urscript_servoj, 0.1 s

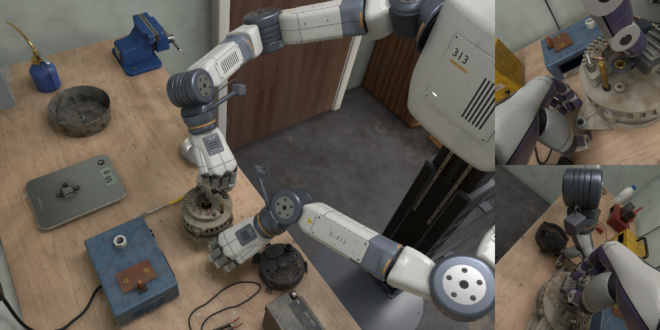R joints 57 45 -54 86 98 -78 -58, 552 -199 182, 0 0 -100, 1 100 0, 5, tips 15 33 123, 16 61 124, 7 45 63, -10 43 57, -22 41 52. L joints 61 7 -91 78 26 -58 91, 579 -115 52, 0 -28 -96, -100 1 0, 44, tips 15 -17 124, 21 -76 125, 4 -76 125, -12 -76 122, -28 -79 109. Torso joints 846. Base. Camera 833 280 914, -38 -52 -77, -85 53 6
servoj([0.9909, 0.7932, -0.9496, 1.5060, 1.7054, -1.3622, -1.0173]) # right
rq_move(241) # right
set_thumb([0.015, 0.033, 0.123]) # right
set_index([0.016, 0.061, 0.124]) # right
set_middle([0.007, 0.045, 0.063]) # right
set_ring([-0.010, 0.043, 0.057]) # right
set_little([-0.022, 0.041, 0.052]) # right
servoj([1.0663, 0.1307, -1.5897, 1.3574, 0.4581, -1.0167, 1.5965]) # left
rq_move(138) # left
set_thumb([0.015, -0.017, 0.124]) # left
set_index([0.021, -0.076, 0.125]) # left
set_middle([0.004, -0.076, 0.125]) # left
set_ring([-0.012, -0.076, 0.122]) # left
set_little([-0.028, -0.079, 0.109]) # left
set_torso([0.846])
set_base([0.000, 0.000, 0.0000])

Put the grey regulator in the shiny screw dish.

servoj([0.9866, 0.8189, -0.9373, 1.5070, 1.7214, -1.3750, -1.0375]) # right
rq_move(255) # right
set_thumb([0.016, 0.044, 0.119]) # right
set_index([0.018, 0.050, 0.120]) # right
servoj([1.0732, 0.1495, -1.5843, 1.3863, 0.4643, -1.0290, 1.5937]) # left
rq_move(96) # left
set_thumb([0.015, -0.011, 0.124]) # left
set_index([0.021, -0.082, 0.125]) # left
set_middle([0.004, -0.082, 0.125]) # left
set_ring([-0.012, -0.083, 0.122]) # left
set_little([-0.028, -0.086, 0.109]) # left
set_base([0.000, 0.000, 0.0001])
